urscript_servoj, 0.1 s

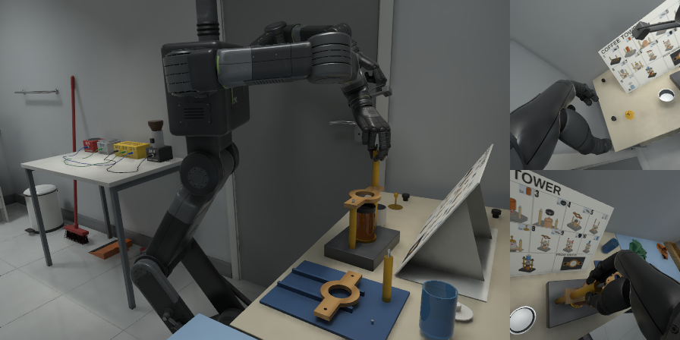R joints 93 2 -103 85 72 -107 142, 466 -9 259, 0 0 -100, 49 -87 0, 10, tips 15 33 124, 24 58 125, 6 58 125, -10 42 56, -22 41 51. L joints -30 118 37 115 96 -49 29, 450 289 417, 0 0 -100, -95 30 0, 70, tips 15 -4 124, 24 -89 126, 6 -90 126, -10 -40 66, -22 -39 59. Torso joints 375. Base. Camera 370 -1037 503, -23 94 -27, 97 23 -5
servoj([1.6305, 0.0408, -1.8026, 1.4835, 1.2571, -1.8629, 2.4782]) # right
rq_move(228) # right
set_thumb([0.015, 0.033, 0.124]) # right
set_index([0.024, 0.058, 0.125]) # right
set_middle([0.006, 0.058, 0.125]) # right
set_ring([-0.010, 0.042, 0.056]) # right
set_little([-0.022, 0.041, 0.051]) # right
servoj([-0.5199, 2.0563, 0.6435, 2.0017, 1.6804, -0.8639, 0.5005]) # left
rq_move(69) # left
set_thumb([0.015, -0.004, 0.124]) # left
set_index([0.024, -0.089, 0.126]) # left
set_middle([0.006, -0.090, 0.126]) # left
set_ring([-0.010, -0.040, 0.066]) # left
set_little([-0.022, -0.039, 0.059]) # left
set_torso([0.375])
set_base([0.000, 0.000, 0.0000])

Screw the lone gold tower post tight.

servoj([1.5986, -0.0554, -1.7786, 1.2177, 1.4477, -1.9913, 2.7788]) # right
rq_move(255) # right
set_thumb([0.016, 0.045, 0.121]) # right
set_index([0.023, 0.051, 0.124]) # right
set_middle([0.006, 0.052, 0.123]) # right
set_ring([-0.010, 0.043, 0.056]) # right
set_little([-0.021, 0.041, 0.051]) # right
servoj([-0.5189, 2.0589, 0.6413, 2.0033, 1.6799, -0.8615, 0.5035]) # left
rq_move(68) # left
set_ring([-0.010, -0.040, 0.065]) # left
set_little([-0.021, -0.039, 0.059]) # left
set_base([0.000, 0.000, 0.0004])
